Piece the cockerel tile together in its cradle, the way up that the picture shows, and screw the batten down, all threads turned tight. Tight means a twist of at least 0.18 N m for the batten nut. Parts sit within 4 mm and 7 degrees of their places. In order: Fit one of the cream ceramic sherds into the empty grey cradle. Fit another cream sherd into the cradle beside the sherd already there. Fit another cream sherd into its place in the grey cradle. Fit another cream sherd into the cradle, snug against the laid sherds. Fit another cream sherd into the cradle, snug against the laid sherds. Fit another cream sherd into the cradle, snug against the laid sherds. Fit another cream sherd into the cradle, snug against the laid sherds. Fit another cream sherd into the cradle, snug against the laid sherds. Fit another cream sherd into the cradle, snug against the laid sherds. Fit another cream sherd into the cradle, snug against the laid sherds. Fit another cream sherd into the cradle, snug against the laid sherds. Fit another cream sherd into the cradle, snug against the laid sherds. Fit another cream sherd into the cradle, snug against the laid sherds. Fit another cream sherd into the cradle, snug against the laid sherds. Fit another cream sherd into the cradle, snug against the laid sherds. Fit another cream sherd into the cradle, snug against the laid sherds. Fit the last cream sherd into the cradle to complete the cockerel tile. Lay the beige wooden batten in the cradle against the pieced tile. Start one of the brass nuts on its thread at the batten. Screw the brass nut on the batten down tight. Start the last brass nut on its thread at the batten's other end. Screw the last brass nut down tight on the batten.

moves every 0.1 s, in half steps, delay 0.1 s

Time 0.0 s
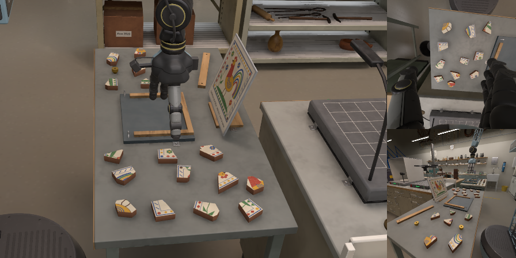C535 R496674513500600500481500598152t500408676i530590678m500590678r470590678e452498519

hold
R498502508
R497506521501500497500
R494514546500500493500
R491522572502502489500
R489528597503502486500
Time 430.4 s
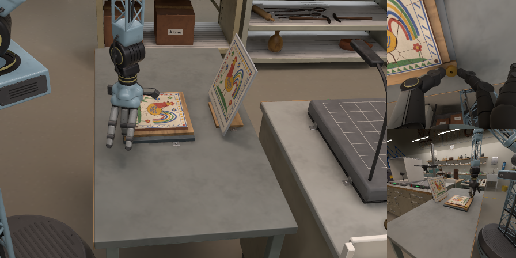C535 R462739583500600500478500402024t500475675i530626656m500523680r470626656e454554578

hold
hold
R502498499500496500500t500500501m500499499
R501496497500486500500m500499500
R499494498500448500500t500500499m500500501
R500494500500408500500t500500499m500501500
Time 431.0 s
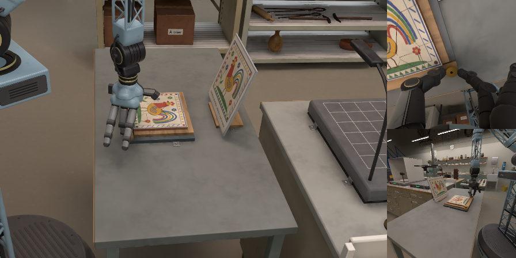C535 R462738583500600500485500401026t500474676i530626656m500524678r470626656e453553579

R500496500500388500500t500499499m500502500
R500498500500386500500t500498500
R499500498500388500500t500496500m500504500
R498500501500388500500i500499501r500499501
R498500501500388500500t500497501
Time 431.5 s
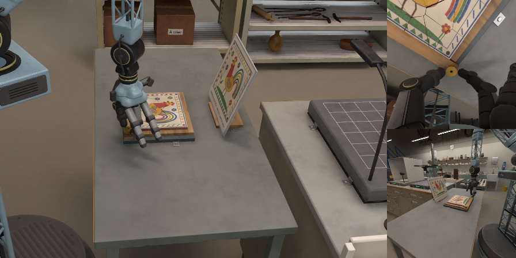C535 R462738583500600500579500438031t500472675i530626656m500527679r470626656e452553580

R500500500500388500500
R500500500500388500500m500500499
R500500500500388500500
R500500500500388500500
R500500500500388500500
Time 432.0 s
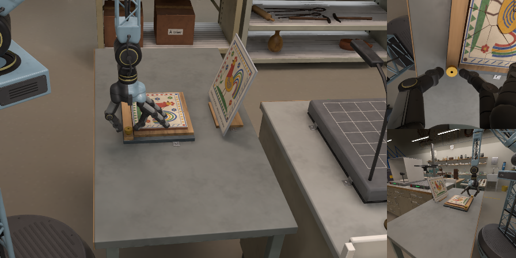C535 R462738583500600500591500541035t500470676i530625656m500528678r470625656e452553581

R499500498500390500500
R499500498500390500500
R502500499500388500500
R502500499500388500500
R500500500500388500500
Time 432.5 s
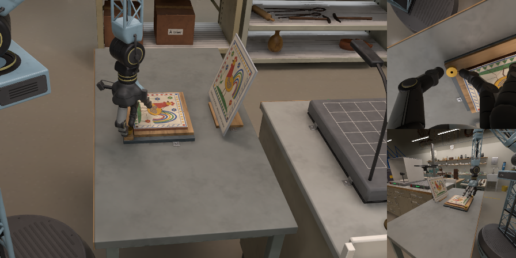C535 R463738583500600500507500600035t500470676i530625656m500528678r470625656e452553580

R500500500500388500500
R500500500500388500500
R500500500500390500500
R500500500500390500500
R500500500500388500500
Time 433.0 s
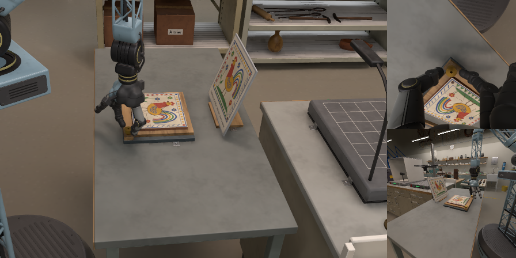C535 R462738583500600500416500554035t500470676i530625656m500528678r470625656e452553580

R500504500500388500500
R500506500500396500500
R501504502500436500500
hold
hold
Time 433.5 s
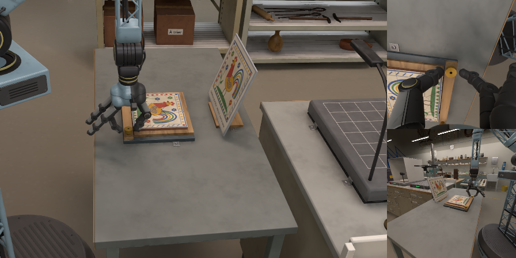C535 R462739583499600500404499474035t500470676i530625656m500528678r470625656e453554583

hold
Rt500505500i500501499m500494500r500501499
R500500500500500500500
hold
hold
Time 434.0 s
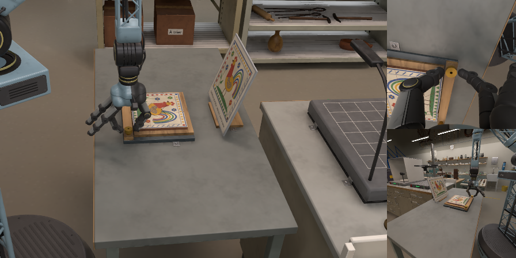C535 R463739583499600500403499474027t500473676i530626656m500524678r470626656e452554583

Rt500503499
Rt500504499m500498500
Rt500505499
Rt500505499m500497500
Rt500506499m500496500
hold
hold
R497500499
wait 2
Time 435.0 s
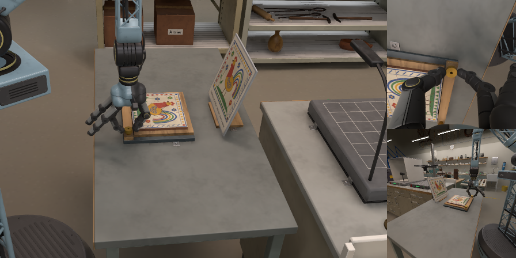C535 R463739583499600500403499474024t500475676i530626656m500523679r470626656e452554584

R499500498500548500500e501500497
R499500498500596500500e502500489
R497500499500614500500
R498500501500616500500
R498500501498616501500
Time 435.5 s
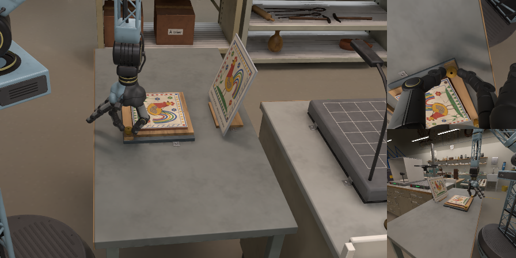C535 R463739583500600500413500550023t500476676i530626656m500522679r470626656e453554582

R499500498498614501500
R499500498500614500500
R498500501500614500500
R498500501500614500500
R500500500500614500500
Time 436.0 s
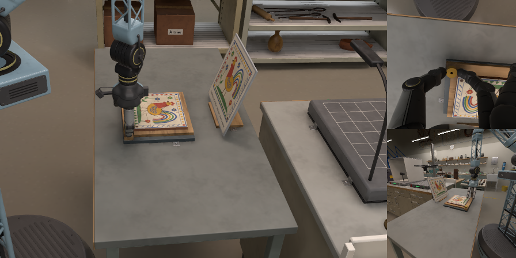C535 R462739583500600500504500600023t500476676i530626655m500523679r470626656e453554581

R500500500500614500500
R500500500500612500500
R500500500500612500500
R500500500500612500500
R500498500500612500500
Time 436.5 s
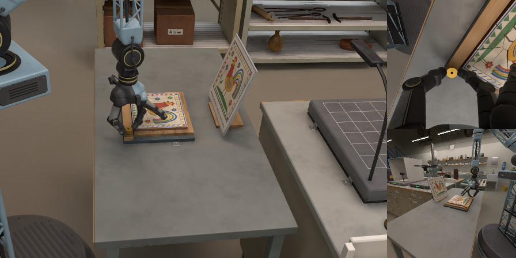C535 R462739583500600500591500542023t500477676i530626655m500523679r470626656e453554580

R500498500500612500500
R500500500500612500500
R500500500500612500500
R500500500500612500500
R500500500500612500500
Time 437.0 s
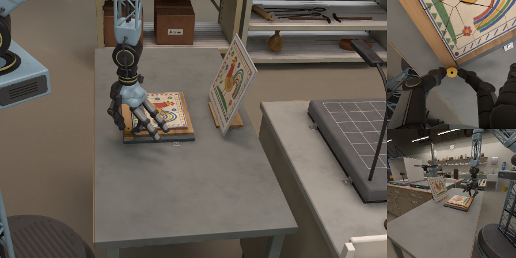C535 R462739583500600500580500440023t500477676i530626655m500524679r470626656e453554580

R500500500500612500500
R500500500500612500500
R499500498500612500500
R501498497500604500500
R501498497500564500500
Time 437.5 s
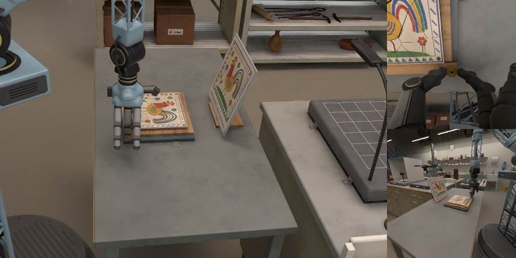C535 R462739583500600500487500401024t500476676i530626655m500523679r470626656e454554578

R502500499500522500500
hold
hold
R501498497500494500500t500499500m500499499
R501496497500486500500t500499500m500500499
